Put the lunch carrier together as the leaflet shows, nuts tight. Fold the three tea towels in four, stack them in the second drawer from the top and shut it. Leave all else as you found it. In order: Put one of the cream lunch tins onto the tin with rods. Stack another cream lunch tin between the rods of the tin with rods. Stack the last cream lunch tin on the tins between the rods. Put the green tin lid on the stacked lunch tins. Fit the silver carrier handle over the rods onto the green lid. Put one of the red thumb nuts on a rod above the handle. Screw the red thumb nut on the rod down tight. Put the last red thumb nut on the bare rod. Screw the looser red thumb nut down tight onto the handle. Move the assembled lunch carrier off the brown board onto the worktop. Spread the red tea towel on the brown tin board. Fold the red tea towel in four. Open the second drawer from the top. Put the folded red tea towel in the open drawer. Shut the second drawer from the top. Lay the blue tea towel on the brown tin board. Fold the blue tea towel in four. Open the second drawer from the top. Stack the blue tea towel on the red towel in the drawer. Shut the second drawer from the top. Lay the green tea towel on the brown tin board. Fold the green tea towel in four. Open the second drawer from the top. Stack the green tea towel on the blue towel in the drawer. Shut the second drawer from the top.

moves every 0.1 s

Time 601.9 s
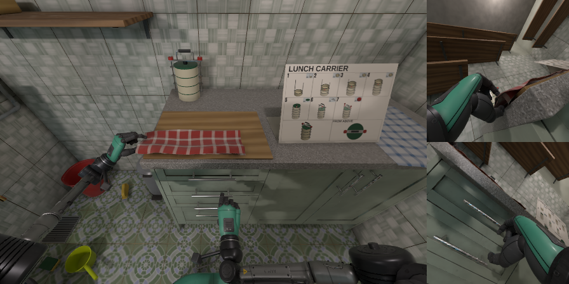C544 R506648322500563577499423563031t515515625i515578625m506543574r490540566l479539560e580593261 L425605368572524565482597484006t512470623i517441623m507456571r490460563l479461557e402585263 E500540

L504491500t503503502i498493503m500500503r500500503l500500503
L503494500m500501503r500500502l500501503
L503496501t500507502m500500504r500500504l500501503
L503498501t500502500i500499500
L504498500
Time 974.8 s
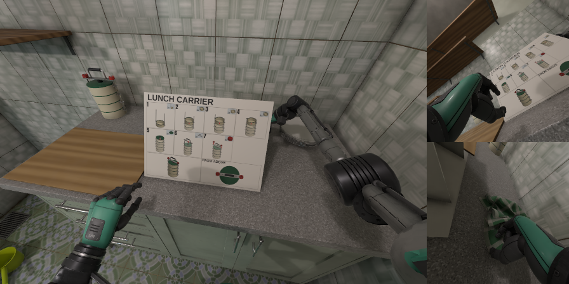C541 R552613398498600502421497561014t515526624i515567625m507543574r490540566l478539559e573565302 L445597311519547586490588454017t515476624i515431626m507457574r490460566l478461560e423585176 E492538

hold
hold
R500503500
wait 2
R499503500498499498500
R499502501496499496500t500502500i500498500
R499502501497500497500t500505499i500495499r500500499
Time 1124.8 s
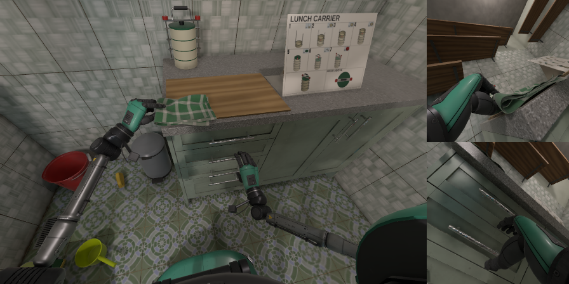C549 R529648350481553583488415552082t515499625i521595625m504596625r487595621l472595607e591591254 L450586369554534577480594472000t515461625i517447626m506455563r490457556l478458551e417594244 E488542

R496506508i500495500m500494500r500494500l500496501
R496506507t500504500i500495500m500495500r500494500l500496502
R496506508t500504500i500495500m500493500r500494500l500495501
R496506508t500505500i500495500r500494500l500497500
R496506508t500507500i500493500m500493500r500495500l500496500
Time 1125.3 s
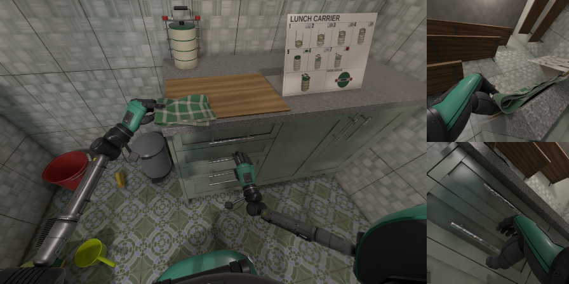C549 R527651354482553583489415552068t515505624i521588625m504589626r487587621l472587609e586593257 L450586369554534577480594472000t515461625i517447626m506455563r490457556l478458551e417594244 E488542

R496506508t500504500i500495500r500495500l500495500
R496506508t500506500i500493500m500493500r500495500l500495500
R497506508m500495500r500495500l500495500
R497506509t500506500i500495500m500495500r500495500l500496500
R497507510i500495500m500495500r500495500l500496500
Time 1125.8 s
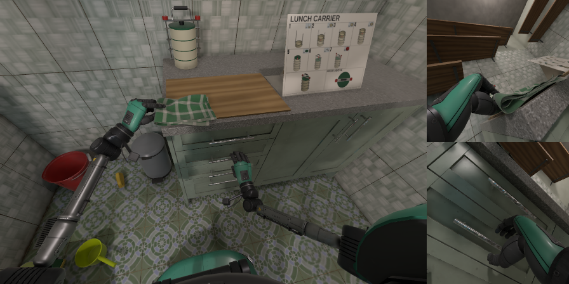C549 R525655360482553583489415552050t515514624i521579625m504580626r487578621l472579609e580595261 L450586369554534577480594472000t515461625i517447626m506455563r490457556l478458551e417594244 E488542

R497507510t500504500i500495500m500495500r500495500l500496500
R497507510t500504500i500495500m500494500r500496500
R497507510t500504500i500496500m500495500r500496500l500497500
R498505510t500504500i500497500
R498504508t500504500i500498500m500498500l500498500
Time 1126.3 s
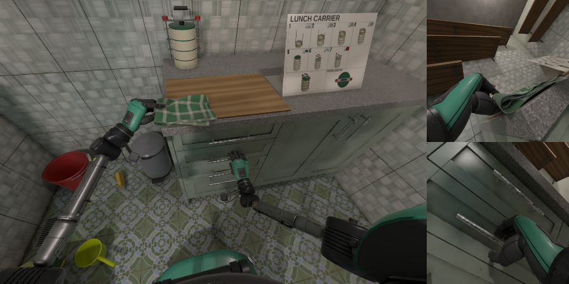C549 R523659365482553583489415552038t515519624i521572625m504572626r488572621l472575609e574596266 L450586369554534577480594472000t515461625i517447626m506455563r490457556l478458551e417594244 E488542

R499503506t500505499i500497499m500498499
R499503503t500502500i500499500m500499500
Rt500501500
hold
Rt500502500i500498500m500497500r500498500l500497500
Rt500503500m500499500r500496500l500496500
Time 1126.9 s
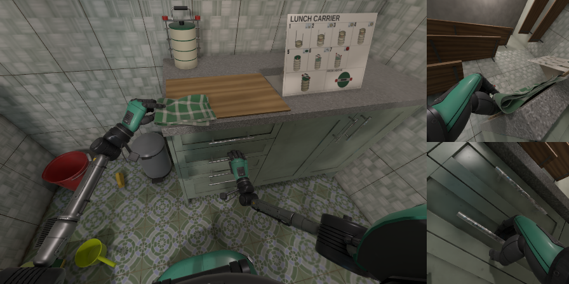C549 R523660366482553583489415552032t515523624i521570625m504570625r488571621l472573609e571596267 L450586369554534577480594472000t515461625i517447626m506455563r490457556l478458551e417594244 E488542

Rt501513498i500493499m500496499
Rt500503500i500498500m500498500
Rt501508498i500495499m500496499
Rt499496501i500501500m500499500
Rt500499500i500499500m500498500r500498500l500497500
Rt500499500m500500501r500496500l500496500
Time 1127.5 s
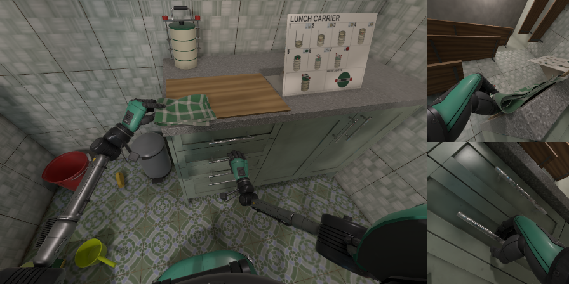C549 R523660366482553583489415552021t515530624i521565625m504566625r488568621l472570609e571596267 L450586369554534577480594472000t515461625i517447626m506455563r490457556l478458551e417594244 E488542

Rt501511497i500494499m500497499
Rt500501500i500498500m500498500
Rt500507499i500496499m500497499
Rt499495502i500501501m500499501
Rt500502500i500499500m500499500
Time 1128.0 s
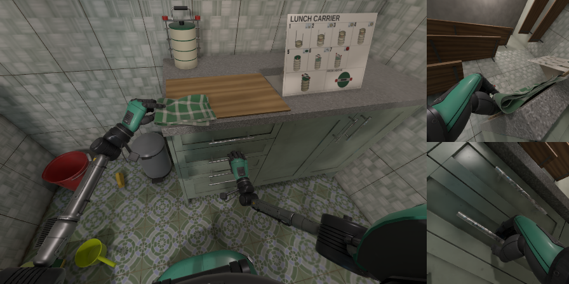C549 R523660366482553583489415552013t516535623i521562624m504563625r488564621l472566609e571596267 L450586369554534577480594472000t515461625i517447626m506455563r490457556l478458551e417594244 E488542

Rt501510497i500494499m500497499
Rt500501500i500499500m500499500r500496500l500496500
Rt501509497i500496498m500497499
Rt499495503i500501501m500498501
Rt500504499i500497499m500499499r500498500
Rt499493503i500504502m500500501
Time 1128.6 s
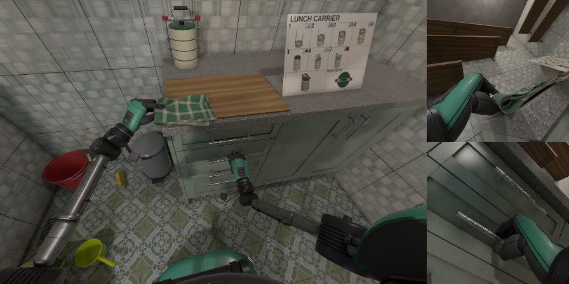C549 R523660366482553583489415552005t516539623i521558624m504560624r488560621l472562609e571596267 L450586369554534577480594472000t515461625i517447626m506455563r490457556l478458551e417594244 E488542

Rt500501500i500501500m500499500
Rt501508497i500497499m500497499r500496500l500496500
Rt500502500i500497500m500497500l500494500
Rt499500501i500498501m500496501r500496500
Rr500495500l501500500
Rt499500501i500497500m500496500
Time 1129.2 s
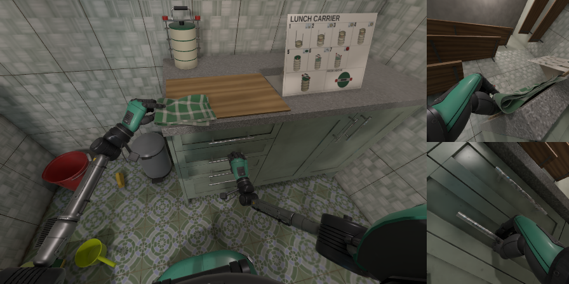C549 R523660366482553583489415552002t515539624i521557625m504556626r488555621l472559610e571596267 L450586369554534577480594472000t515461625i517447626m506455563r490457556l478458551e417594244 E488542

Rt500503501i500495500m500495500r500496500
Rm500495500
Rt500503500i500496500
Rt501509497i500496498m500499499r500497500l500498499
Rt502520491i499489495m500496497r500497500l500497499
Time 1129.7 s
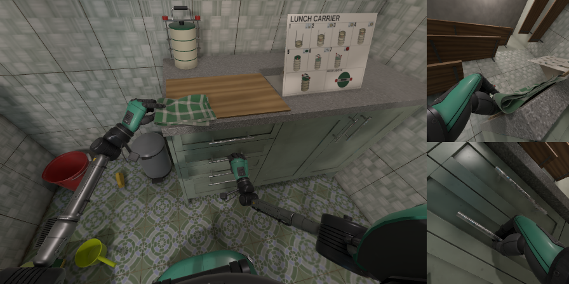C549 R523660366482553583489415552000t515542625i521554626m504551626r487551622l472561610e571596267 L450586369554534577480594472000t515461625i517447626m506455563r490457556l478458551e417594244 E488542

Rt504530483i498484492m500493495
Rt504529483r501495498
Rt505529484i500483492m501493496l501497499
Ri503482492
Rt506528485
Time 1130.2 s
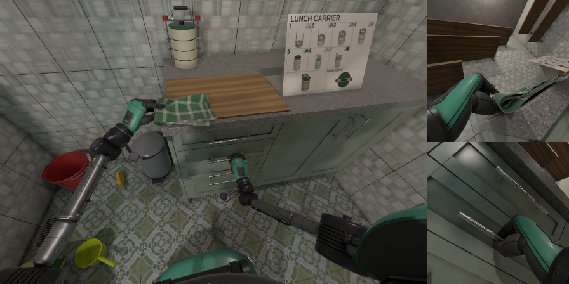C549 R523660366482553583488415552000t514546623i518554625m504549624r488549621l472560609e571596267 L450586369554534577480594472000t515461625i517447626m506455563r490457556l478458551e417594244 E488542

Rl501498500
R501498498i497485493
R501498496
R501498493l500497499
R502498490
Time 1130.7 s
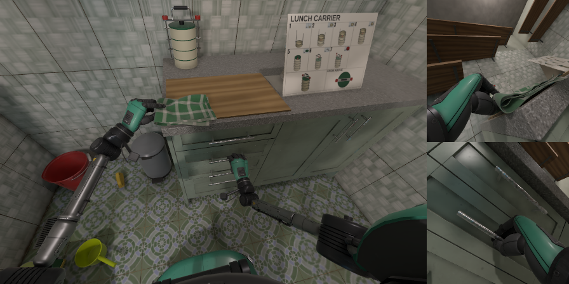C549 R523660365482554583488416552000t515547622i524552625m504549623r488549621l472560610e572596267 L450586369554534577480594472000t515461625i517447626m506455563r490457556l478458551e417594244 E488542

R502498487
R503498484i496484493l501497499
R505498477
R506498470
R506498468 L500499499
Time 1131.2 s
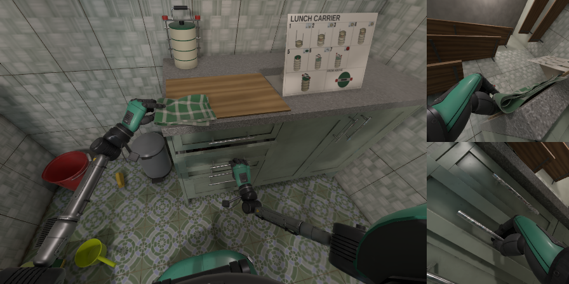C549 R525660357482554582488416552000t516547622i524552625m504549623r488548621l473560609e577596261 L450586369554534577480594472000t515461625i517447626m506455563r490457556l478458551e417594244 E488542

R506498469i496484492
R506498469
R506498469l501498499
R507498469
R507498469
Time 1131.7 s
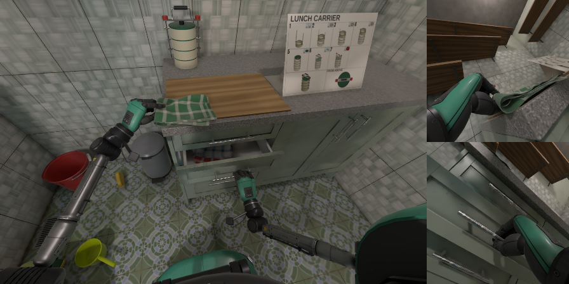C549 R528660342482554583488416552000t514547622i520553625m504549623r488548621l472560609e585595252 L450586369554534577480594472000t515461625i517447626m506455563r490457556l478458551e417594244 E488542

R507498469l501498500
R507498469l501499500
R507498469
R507498469l501498499
R507498469
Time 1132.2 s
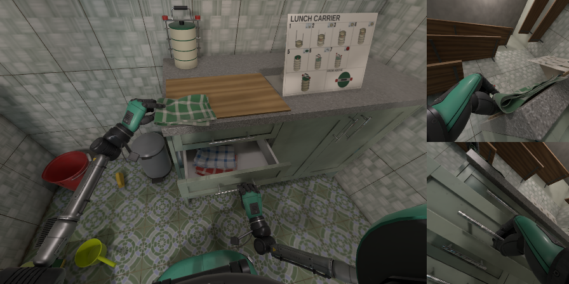C549 R531660325482554583488416552000t514547622i520553625m504549623r488549621l473561609e591592245 L450586369554534577480594472000t515461625i517447626m506455563r490457556l478458551e417594244 E488542

R507498469
R506498469l501499500
R507498469
R507498469
R506498470
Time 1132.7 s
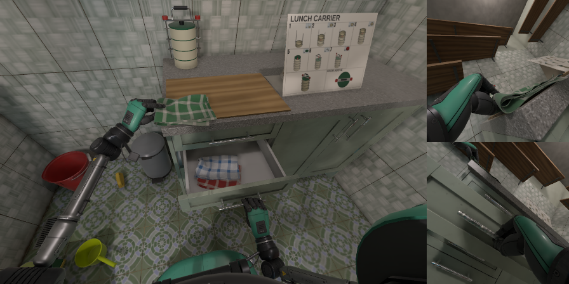C549 R534660309482554583488416552000t514547622i520554625m504549623r488549621l473561609e595590238 L450586369554534577480594472000t515461625i517447626m506455563r490457556l478458551e417594244 E488542

R506498473l500498500
R505498476
R504498482
R503498489l501497499
R502498495
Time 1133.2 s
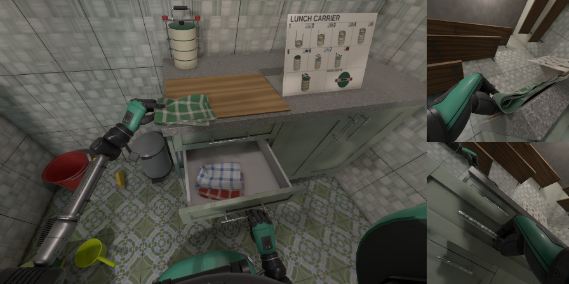C549 R536660299482553583488415552000t514547622i520553625m504549623r488548621l472560609e596588235 L450586369554534577480594472000t515461625i517447626m506455563r490457556l478458551e417594244 E488542

hold
Rl500498500
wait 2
Rl501497499 L501497500500501501500
Ri500484493 L502494500499501503500
L504490500498501506500
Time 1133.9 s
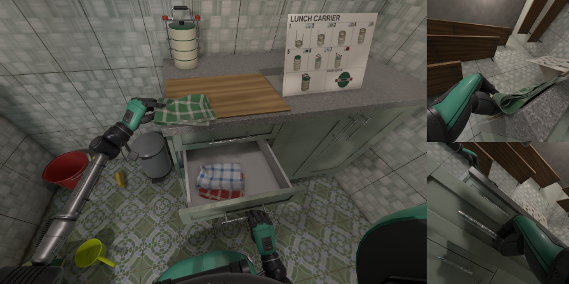C549 R536660299482553583488415552000t515547622i521553625m504549623r488548621l472560609e596588235 L451585369554536576478593472000t515461625i517447626m506455563r490457556l478458551e415593245 E488542

Rl500497499 L505486500498501508500
L507481500497502510500
Ri494486494 L508479500497502512500
L509478500497502512500
Rl500498500 L511478500496502512500
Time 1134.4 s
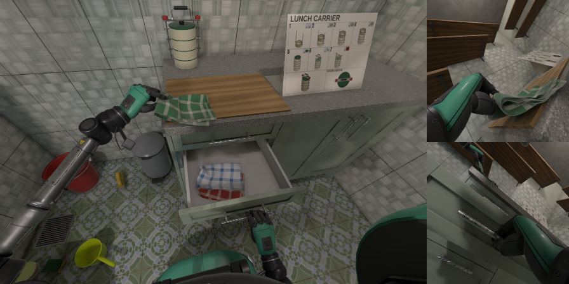C549 R537660299482553583488415552000t515547622i520554626m504548623r488548621l472560609e596588235 L454576370548549573460586468000t515461625i517447626m506455563r490457556l478458551e401583248 E488542

R500498499i499483492 L512477501496502512500
L513477501496502512500
Ri501482492l501497499 L513479500496502512500
L513481500495502512500e484452518
Ri502481492 L514482501494503512500e491453519
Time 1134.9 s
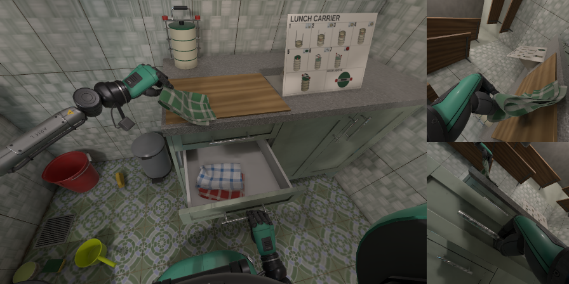C549 R536660299482553583488415552000t514547622i517555626m504547623r488548621l472560609e596588235 L460565371538564567441573464000t515461625i517447626m506455563r490457556l478458551e388558258 E488542

Ri503481491l500498499 L516480502494503511500
Ri500482492 L517479502495502511500
Ri495486493 L518478501495502512500
Ri501482492 L517478501495502512500
Rr500498499l500498500 L517479501494502511500
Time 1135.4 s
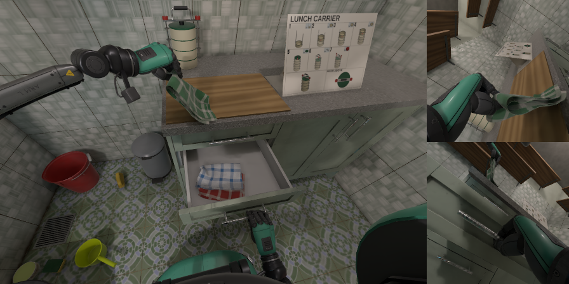C549 R536660299482553583488415552000t514547622i516555626m504547623r488548621l472560609e596588235 L469554372525577559426555461000t515461625i517447626m506455563r490457556l478458551e389538268 E488542

Rr500497499 L518480500495502511500
L519480499495502510500
Rl500497499 L521479498495502509500
L522479496494502507500
Rl501497499 L523480495494502506500
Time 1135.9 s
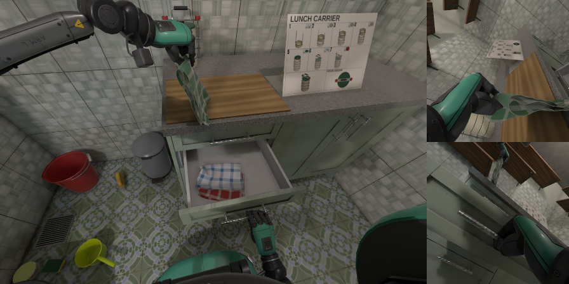C549 R536660299482553583488415552000t515547622i517555626m504547623r487548621l472560609e596588235 L479544371514586549417537459000t515461625i517447626m506455563r490457556l478458551e398526277 E488542

Rr501496498 L523481494494501506500
L524483492495501507500
L525486490495502506500
Rr501497499 L525490487495502505500
L524494485495502504500
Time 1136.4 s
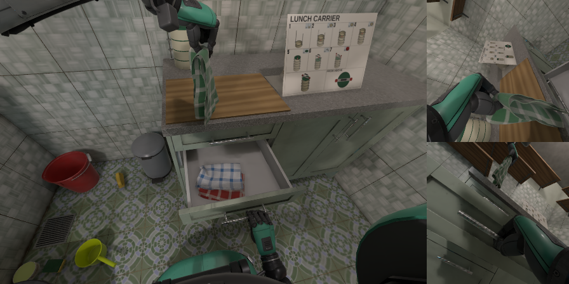C549 R536660299482553583488415552000t515547622i517555626m504547623r487548621l472560609e596588235 L492536367506592540412524458000t515461625i517447626m506455563r490457556l478458551e409517282 E488542

L522499482496502503500
L521502481496502502500
L521505480496502502500
L521505480497502501500
L521505480497502501500
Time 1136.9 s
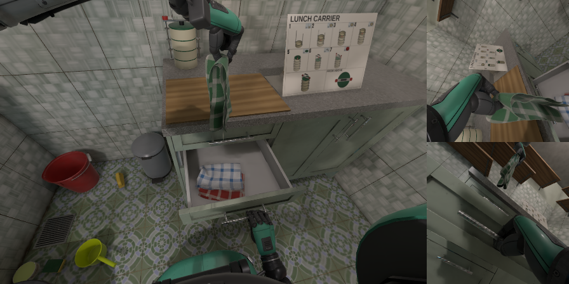C549 R536660299482553583488415552000t515547622i517555626m504547623r488548621l472560609e596588235 L504538357503594533410517460000t515461625i517447626m506455563r490457556l478458551e414514284 E488542

L521506479497503501500e507488500
L521508479497503501500e510460491
L519509481497502501500e514449486
Rr501496498l501498500 L517510484497500501500e517458487
L517515484496501501500e518472491
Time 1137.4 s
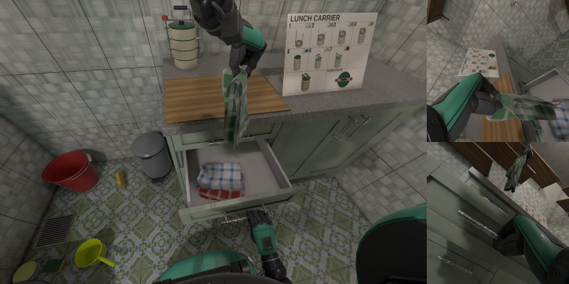C549 R536660299482553583488415552000t515547622i517555626m504547623r488548621l472560609e596588235 L514541348503596528408514462000t515461625i517447626m506455563r490457556l478458551e421497280 E488542

L517518487e519480494
L516521489498501501500e520486497
Rr500497498 L514523492498501501500e520489498
L512524494e520491499
L510527497499500500500e519496501
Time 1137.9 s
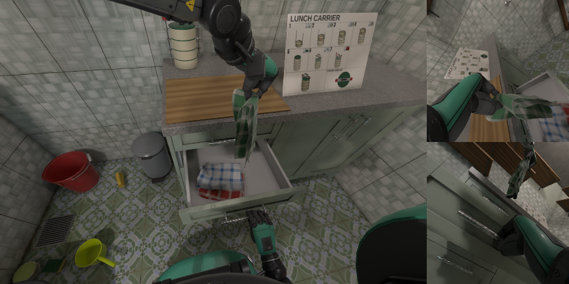C549 R536660299482553583488415552000t515547622i517555626m504547623r487548621l472560609e596588235 L524554342502597524407511464000t515461625i517447626m506455563r490457556l478458551e432489279 E488542

Rr501497499 L510528498e520500503
L509528499e519502503
L509527499500500500500e518503503
L508526499e518504504
L509527499500500500500e519505504
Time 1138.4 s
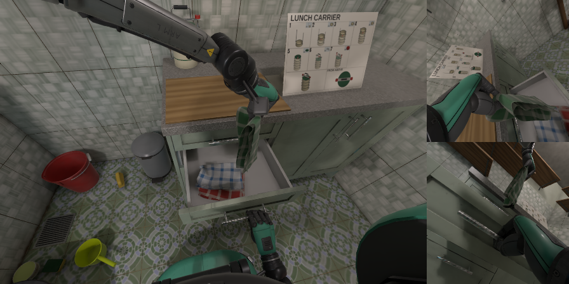C549 R536660299482553583488415552000t515547622i517555626m504547623r488548621l472560609e596588234 L529569341502597523407510464000t515461625i517447626m506455563r490457556l478458551e442490280 E488542

L509528499e520507505
L509528500499500501500e519510505
L508527500
L508527499
L509527499
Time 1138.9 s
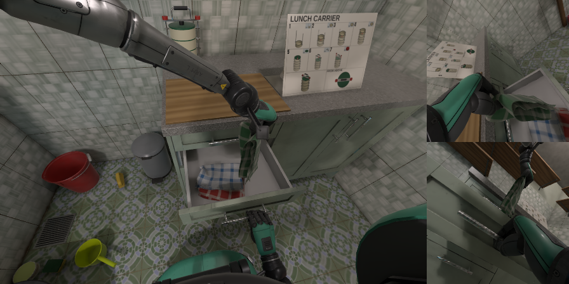C549 R536660299482553583488415552000t515547622i517555626m504547623r488548621l472560609e596588235 L534585342501598522407509464000t515461625i517447626m506455563r490457556l478458551e452496283 E488542

L509527500500500500500
L509527499
L509526499500500500500
L508524499
L507521499500500500500
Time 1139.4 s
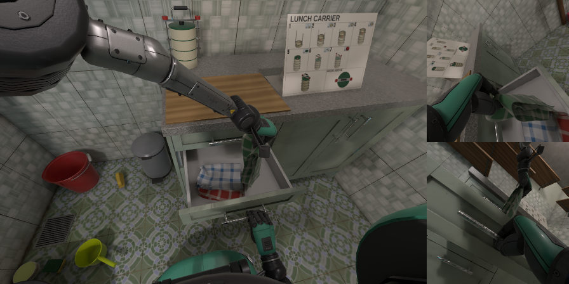C549 R536660299482553583488415552000t515547622i517555626m504547623r488548621l472560609e596588235 L539599342501598521407508464000t515461625i517447626m506455563r490457556l478458551e461504285 E488542

L504515500
L503509500500500500500
hold
L500500499
hold
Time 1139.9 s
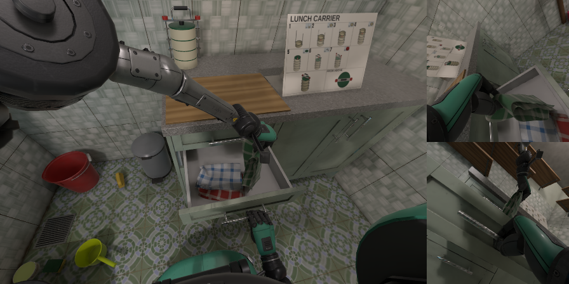C549 R536660299482553583488415552000t515547622i517555626m504547623r488548621l472560609e596588235 L540604342500598521407508464000t515461625i517447626m506455563r490457556l478458551e463508286 E488542

hold
hold
hold
hold
hold
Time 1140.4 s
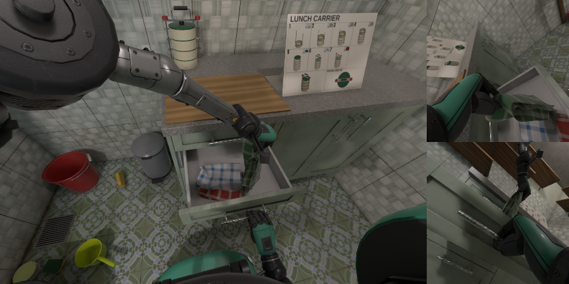C549 R536660299482553583488415552000t515547622i517555626m504547623r488548621l472560609e596588235 L540604342500598521407508464000t515461625i517447626m506455563r490457556l478458551e463508286 E488542

hold
hold
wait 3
L501501500500500499500
L501504500500500498500
L501507501501500496500
